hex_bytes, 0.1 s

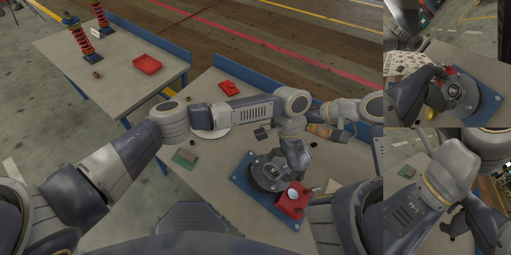R 309 445 276, 0 100 0, -70 0 71, 30, tips 15 25 124, 24 70 125, 7 70 125, -10 40 66, -22 39 60. L 285 494 159, -1 100 3, -49 -3 87, 52, tips 15 -13 124, 24 -81 126, 5 -80 126, -10 -42 58, -22 -40 52. Base. Head 0 57. Camera 653, 0 84 54, 100 0 0

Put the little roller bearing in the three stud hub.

800800800800800800AF78008008008008008008008008008008008008008008008037F87EC80080080071B80080080080080080080080080080181F81480280F801800800800800800
